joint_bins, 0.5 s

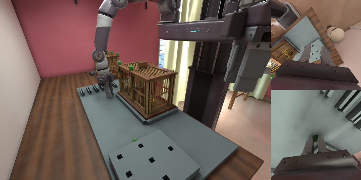R joints 4 72 22 67 14 26 -152, 462 -192 812, -11 11 -99, -71 -71 0, 17. L joints 26 20 28 108 0 23 -72, 366 340 1045, 1 0 -100, 71 71 0, 34. Torso joints 853. Base. Camera 650 434 1137, -45 -79 -43, -86 51 -3

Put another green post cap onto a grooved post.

126 72 135 169 125 135 133 0 128 128 128 128 128 128 128 94 128 128 128 128
